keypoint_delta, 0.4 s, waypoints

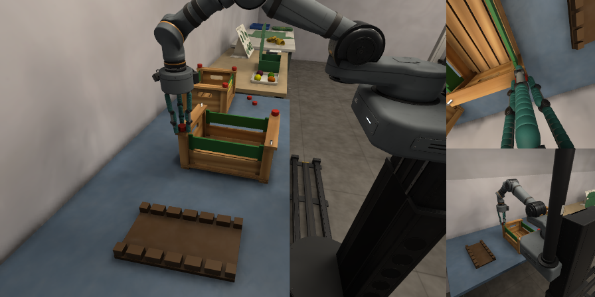R -130 402 715, 3 100 2, 14 2 -99, 32. Base. Camera 1361, 2 56 83, 100 -3 0

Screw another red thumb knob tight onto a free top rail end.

R500485498497500520502502485
